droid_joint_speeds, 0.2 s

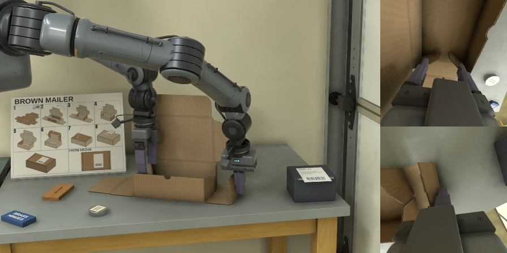R joints 74 41 -107 62 -48 3 84, 594 -361 848, 18 10 -98, 49 -87 0, 0. L joints 80 -12 -110 63 -69 -1 106, 451 -105 901, 1 0 -100, -87 -49 -1, 74. Torso joints 512. Base. Camera -609 -1456 1471, 66 71 -26, 73 -68 -3

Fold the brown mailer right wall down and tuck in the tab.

[-0.07, -0.05, 0.00, -0.10, 0.06, 0.02, -0.03, 1.00, 0.00, 0.00, 0.00, 0.00, 0.00, 0.00, 0.00, 0.21, 0.000, 0.000, 0.000, 0.00]
